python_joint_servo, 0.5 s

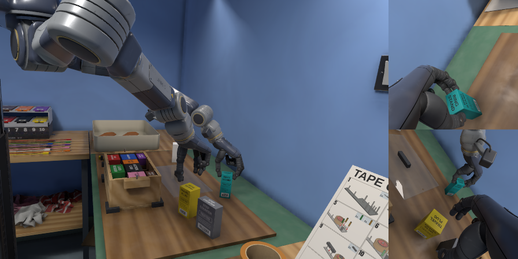R joints 67 93 -120 109 63 -26 30, 455 -232 165, 0 0 -100, 88 48 0, 64, tips 15 7 124, 24 86 125, 7 86 125, -10 40 66, -22 39 60. L joints -17 78 -119 27 96 -31 22, 653 -125 101, 0 0 -100, -87 49 0, 38, tips 15 -18 124, 24 -71 126, 6 -72 125, -10 -40 66, -21 -39 60. Torso joints 669. Base. Camera 172 -905 462, 38 90 -22, 92 -38 8
right.servo_j([1.174, 1.631, -2.087, 1.907, 1.101, -0.457, 0.519])
right.gripper.move(0.064)
right.move_thumb(0.015, 0.007, 0.124)
right.move_index(0.024, 0.086, 0.125)
right.move_middle(0.007, 0.086, 0.125)
right.move_ring(-0.010, 0.040, 0.066)
right.move_little(-0.022, 0.039, 0.060)
left.servo_j([-0.290, 1.359, -2.073, 0.464, 1.684, -0.535, 0.390])
left.gripper.move(0.038)
left.move_thumb(0.015, -0.018, 0.124)
left.move_index(0.024, -0.071, 0.126)
left.move_middle(0.006, -0.072, 0.125)
left.move_ring(-0.010, -0.040, 0.066)
left.move_little(-0.021, -0.039, 0.060)
torso.move(0.669)
base.move(0.000, 0.000, 0.000)

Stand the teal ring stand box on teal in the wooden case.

right.servo_j([1.175, 1.630, -2.087, 1.908, 1.100, -0.458, 0.520])
right.move_index(0.024, 0.087, 0.125)
right.move_little(-0.021, 0.040, 0.059)
left.servo_j([-0.252, 1.430, -2.077, 0.557, 1.653, -0.572, 0.448])
left.gripper.move(0.021)
left.move_thumb(0.016, -0.031, 0.122)
left.move_index(0.023, -0.064, 0.124)
left.move_middle(0.006, -0.067, 0.124)
left.move_ring(-0.010, -0.040, 0.061)
left.move_little(-0.020, -0.039, 0.055)
